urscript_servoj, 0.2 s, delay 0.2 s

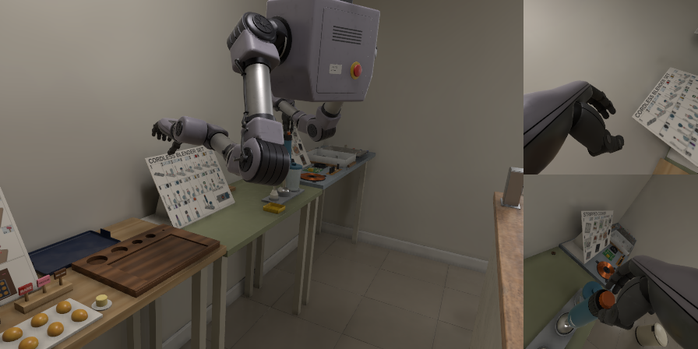R joints 29 13 83 -21 -91 54, 571 -460 1116, -1 -3 -100, 46 -89 2, 37, tips 14 21 124, 23 73 125, 5 73 126, -12 42 58, -27 39 53. L joints -40 17 139 0 -19 5, 370 280 1144, 67 -2 -74, -72 22 -66, 40, tips 15 -19 124, 23 -74 125, 5 -75 125, -13 -75 122, -34 -75 109. Torso joints 648. Base. Camera -769 880 1393, 72 -64 -26, -65 -76 6
servoj([0.5013, 0.2292, 1.4419, -0.3644, -1.5891, 0.9363]) # right
rq_move(156) # right
set_thumb([0.014, 0.021, 0.124]) # right
set_index([0.023, 0.073, 0.125]) # right
set_middle([0.005, 0.073, 0.126]) # right
set_ring([-0.012, 0.042, 0.058]) # right
set_little([-0.027, 0.039, 0.053]) # right
servoj([-0.7000, 0.3000, 2.4230, 0.0020, -0.3343, 0.0946]) # left
rq_move(148) # left
set_thumb([0.015, -0.019, 0.124]) # left
set_index([0.023, -0.074, 0.125]) # left
set_middle([0.005, -0.075, 0.125]) # left
set_ring([-0.013, -0.075, 0.122]) # left
set_little([-0.034, -0.075, 0.109]) # left
set_torso([0.648])
set_base([0.000, 0.000, 0.0000])

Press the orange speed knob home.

servoj([0.5074, 0.2509, 1.5031, -0.3138, -1.6190, 0.8683]) # right
rq_move(163) # right
set_thumb([0.015, 0.024, 0.124]) # right
set_index([0.023, 0.074, 0.125]) # right
set_middle([0.005, 0.072, 0.126]) # right
set_ring([-0.011, 0.040, 0.066]) # right
set_little([-0.027, 0.038, 0.059]) # right
set_middle([0.005, -0.074, 0.125]) # left
set_ring([-0.014, -0.075, 0.122]) # left
set_little([-0.034, -0.075, 0.110]) # left
